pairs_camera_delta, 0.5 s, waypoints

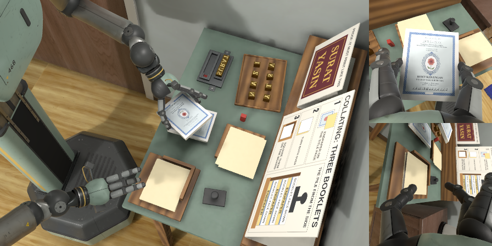R -166 187 1339, 84 -17 52, 45 -31 -84, 59, tips 0 -39 145, 23 102 129, 0 38 147, -23 102 129. L -7 -37 1437, 54 76 37, -73 64 -24, 115, tips 0 68 146, 23 -87 141, 0 -65 148, -23 -87 141. Base. Camera 1413, -4 -44 -90

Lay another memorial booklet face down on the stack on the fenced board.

R: position x=+14 y=-23 z=-12 rotation rx=+22.5 ry=-9.3 rz=-1.8 grip=+43 thumb thumb_x=+0 thumb_y=-23 thumb_z=+0 index index_x=+0 index_y=-1 index_z=+0 middle middle_x=+0 middle_y=+22 middle_z=+0 ring ring_x=+0 ring_y=+0 ring_z=+0 | L: position x=-20 y=+6 z=-45 rotation rx=+6.9 ry=+41.5 rz=+22.2 grip=-15 thumb thumb_x=+0 thumb_y=-20 thumb_z=+3 index index_x=+0 index_y=+0 index_z=+0 middle middle_x=+0 middle_y=+32 middle_z=+2 ring ring_x=+0 ring_y=+0 ring_z=+0 | base forward=+0 left=+0 turn_left=+0.0
